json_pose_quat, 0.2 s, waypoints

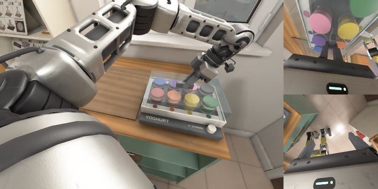R 310 -290 285, 0 0 -100, 0 -100 0, 110. L 482 188 142, -23 36 -90, -85 -53 0, 16. Base. Head 46 45. Camera 97 58 445, 49 50 -71, 72 -70 0
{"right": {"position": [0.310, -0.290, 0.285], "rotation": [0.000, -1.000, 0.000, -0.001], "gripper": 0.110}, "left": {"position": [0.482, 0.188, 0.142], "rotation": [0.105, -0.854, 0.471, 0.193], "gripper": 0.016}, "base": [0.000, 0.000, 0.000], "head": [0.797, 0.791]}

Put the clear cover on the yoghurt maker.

{"right": {"position": [0.310, -0.289, 0.285]}, "left": {"position": [0.482, 0.188, 0.136], "rotation": [0.106, -0.854, 0.471, 0.194], "gripper": 0.007}}
